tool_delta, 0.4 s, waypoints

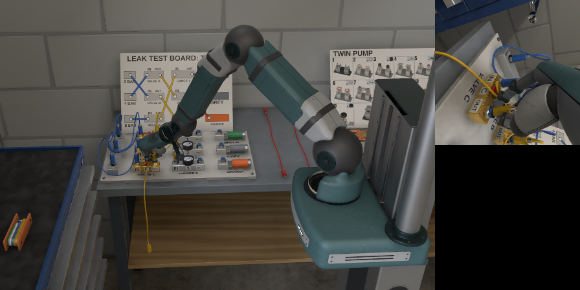R -203 930 1467, 3 85 52, -100 -1 8, 0, tips 11 39 123, 27 55 126, 3 46 122. Base. Camera 1797, 0 52 86, 100 0 0

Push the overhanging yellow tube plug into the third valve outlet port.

R507497514501501499500t507525489i493483493m502493496 B500500500
